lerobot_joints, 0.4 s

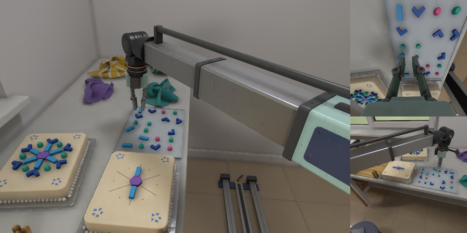R joints -6 89 207 207 0 -89 41, 918 100 98, 0 0 -100, -57 -82 0, 17. Torso joints 698. Base. Camera 208 379 538, 72 -44 -54, -51 -86 3
{"j1.pos": -6.5, "j2.pos": 89.2, "j3.pos": 207.0, "j4.pos": 207.0, "j5.pos": 0.3, "j6.pos": -89.2, "j7.pos": 41.0, "grip.pos": 18, "t1.pos": 697.8, "forward.pos": 0.0, "left.pos": 0.0, "turn_left.pos": 0.0}

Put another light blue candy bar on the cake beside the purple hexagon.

{"j1.pos": -3.6, "j2.pos": 87.5, "j3.pos": 249.4, "j4.pos": 249.4, "j5.pos": 0.2, "j6.pos": -87.3, "j7.pos": 38.1, "grip.pos": 18, "t1.pos": 697.8, "forward.pos": 0.0, "left.pos": 0.0, "turn_left.pos": 0.0}
